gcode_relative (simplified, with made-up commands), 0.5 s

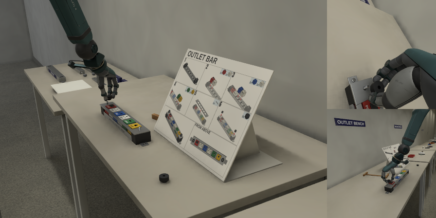R 644 -231 925, 0 0 -100, 92 -39 0, 19, tips 15 29 124, 24 63 126, 6 64 125. Base. Camera -746 -593 1343, 94 10 -32, 9 -99 -6

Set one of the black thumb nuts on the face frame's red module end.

G91 G1 X4.4 Y9.6 Z-1.1 A-0.1 B0.0 C0.7 S3.7
M100 (thumb) 0.3 4.2 -1.3
M100 (index) -0.1 -0.9 -0.6
M100 (middle) 0.0 -1.2 -0.1
